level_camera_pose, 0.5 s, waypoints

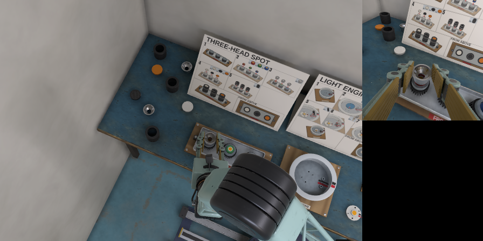R 123 1300 370, 8 59 80, 99 0 -10, 46. Base. Camera 1412, 1 95 32, 100 -1 0
R531825342508559580599500490046 B500500500

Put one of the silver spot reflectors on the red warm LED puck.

R531829343508558581599500490061
